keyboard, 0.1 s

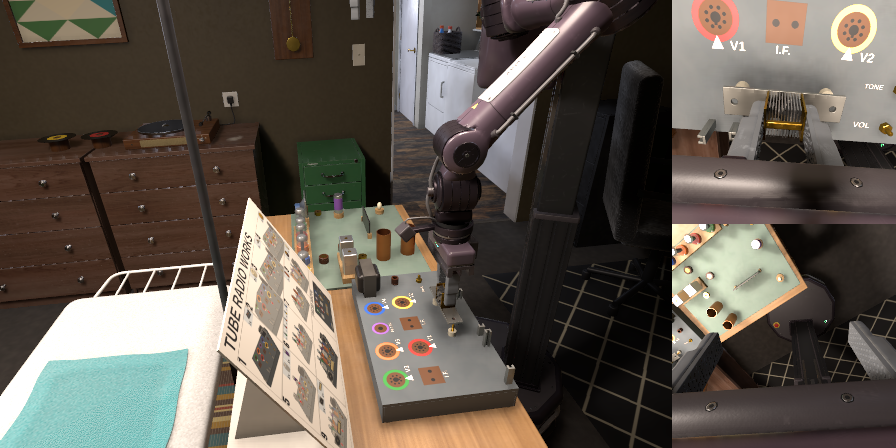R 70 21 1225, 0 100 0, 37 0 93, 110. L 186 487 639, 1 100 0, -11 0 99, 31. Base. Camera 595, -2 46 89, 100 5 0

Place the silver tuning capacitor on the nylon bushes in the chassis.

L> f3 w1 x30
